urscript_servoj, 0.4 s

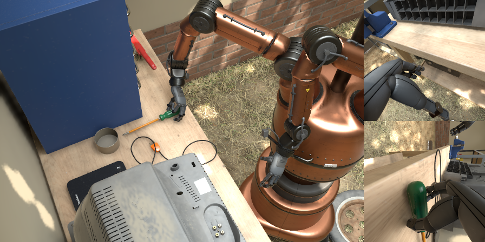R joints 96 50 0 95 -119 -59 -33, 129 -574 14, 47 -35 -81, 62 79 2, 52, tips 12 9 104, 20 76 105, 5 70 105, -8 34 55. L joints -82 79 -27 124 11 -23 87, 289 -170 46, -7 -45 -89, -94 -27 21, 81, tips 13 10 103, 18 -89 104, 3 -89 105, -11 -90 102. Torso joints 261. Camera 1044 -200 1384, -53 -20 -82, -33 94 -1
servoj([1.6675, 0.8646, -0.0028, 1.6585, -2.0815, -1.0299, -0.5744]) # right
rq_move(92) # right
set_thumb([0.012, 0.009, 0.104]) # right
set_index([0.020, 0.076, 0.105]) # right
set_middle([0.005, 0.070, 0.105]) # right
set_ring([-0.008, 0.034, 0.055]) # right
servoj([-1.4379, 1.3712, -0.4794, 2.1715, 0.1960, -0.4069, 1.5238]) # left
rq_move(0) # left
set_thumb([0.013, 0.010, 0.103]) # left
set_index([0.018, -0.089, 0.104]) # left
set_middle([0.003, -0.089, 0.105]) # left
set_ring([-0.011, -0.090, 0.102]) # left
set_torso([0.261])

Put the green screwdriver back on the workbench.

servoj([1.6778, 0.8003, 0.0003, 1.7135, -2.0994, -1.0161, -0.5486]) # right
rq_move(107) # right
set_thumb([0.012, 0.010, 0.104]) # right
set_index([0.021, 0.068, 0.106]) # right
servoj([-1.4382, 1.3697, -0.4798, 2.1730, 0.1957, -0.4068, 1.5237]) # left
